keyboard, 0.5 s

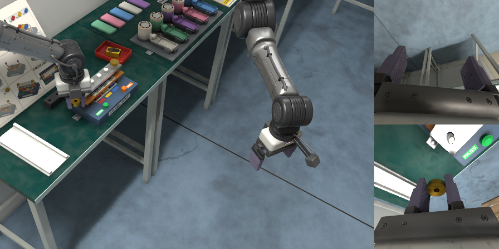R -235 904 852, 0 100 0, 95 0 33, 29. L 318 810 623, 0 100 0, -88 0 -48, 94. Base. Camera 1022, 9 75 66, 99 -12 0

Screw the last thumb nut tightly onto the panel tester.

R> d4 r20 w48 q55 x13
